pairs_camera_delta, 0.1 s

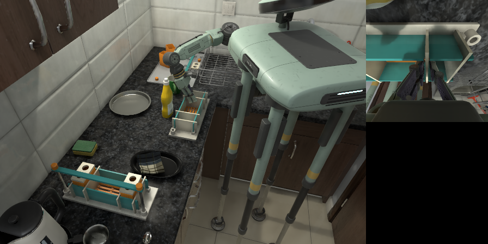R 53 -127 1421, 45 75 48, 27 -63 73, 13. Base. Camera 907, 0 -76 -65

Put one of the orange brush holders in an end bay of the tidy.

position x=+0 y=-11 z=-9 rotation rx=+0.0 ry=+0.0 rz=+0.1 | base forward=+0 left=+0 turn_left=+0.0
